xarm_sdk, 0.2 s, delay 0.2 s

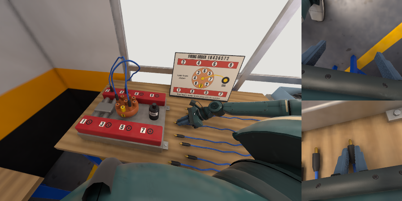R 376 -310 816, 35 62 -71, 88 -48 1, 14. L 54 376 425, -1 -2 -100, 1 100 -2, 110. Base. Head -20 43. Camera 106 -28 1320, 69 -25 -68, -34 -94 0
right.set_servo_cartesian([376.2, -310.1, 815.7, 179.1, -45.0, 61.8])
right.set_gripper_position(111)
left.set_servo_cartesian([53.5, 375.8, 424.6, -179.1, -0.4, 179.5])
left.set_gripper_position(850)
base.move(0.0, 0.0, 0.0)
head.move(-20.0, 43.0)

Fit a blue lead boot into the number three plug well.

right.set_servo_cartesian([378.8, -305.8, 830.8, 177.8, -44.3, 64.2])
right.set_gripper_position(3)
left.set_servo_cartesian([53.5, 375.8, 424.8, -179.1, -0.4, 179.5])
base.move(-0.1, 0.0, 0.0)
